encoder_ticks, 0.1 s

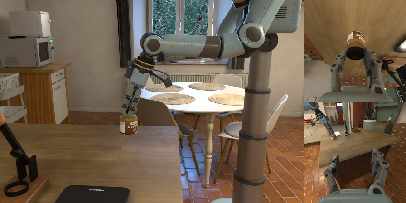R joints 25 -5 60 78 -63 88, 598 8 225, 40 90 -16, 91 -40 3, 86. L joints 26 33 64 34 -74 -11, 559 520 151, 35 0 -94, -6 100 -2, 48. Torso joints 733. Camera 397 1395 412, 9 -96 -25, -100 -9 0
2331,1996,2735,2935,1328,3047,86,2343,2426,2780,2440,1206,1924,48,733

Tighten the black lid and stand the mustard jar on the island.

2331,1996,2735,2935,1328,3047,85,2349,2446,2727,2437,1245,1943,38,733
